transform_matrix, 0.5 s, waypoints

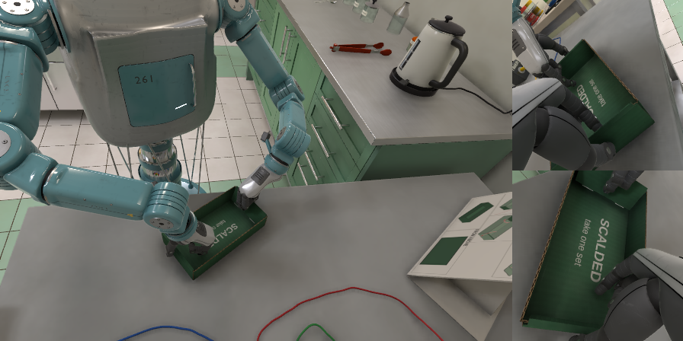R 518 -113 30, -10 -35 -93, 27 89 -36, 39, tips 16 9 124, 15 84 125, 6 44 74. L 474 93 34, 0 0 -100, -18 98 0, 3, tips 16 -36 123, 16 -63 125, 7 -44 67. Base. Camera 824 -227 695, -50 46 -74, 55 82 14
right matrix: -0.959 0.267 -0.095 0.518 0.283 0.894 -0.347 -0.113 -0.007 -0.360 -0.933 0.030; gripper: 0.039; thumb: 0.016 0.009 0.124; index: 0.015 0.084 0.125; middle: 0.006 0.044 0.074
left matrix: -0.983 -0.181 -0.002 0.474 -0.181 0.983 0.000 0.093 0.002 0.000 -1.000 0.034; gripper: 0.003; thumb: 0.016 -0.036 0.123; index: 0.016 -0.063 0.125; middle: 0.007 -0.044 0.067
base: 0.000 0.000 0.000

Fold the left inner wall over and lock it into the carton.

right matrix: -0.960 0.261 -0.104 0.516 0.281 0.890 -0.359 -0.115 -0.001 -0.374 -0.927 0.024; gripper: 0.042; thumb: 0.016 0.010 0.124; index: 0.016 0.088 0.125; middle: 0.007 0.044 0.074
left matrix: -0.983 -0.181 -0.003 0.473 -0.181 0.983 0.001 0.093 0.003 0.001 -1.000 0.033; gripper: 0.000; thumb: 0.017 -0.049 0.119; index: 0.018 -0.047 0.120; middle: 0.007 -0.045 0.064
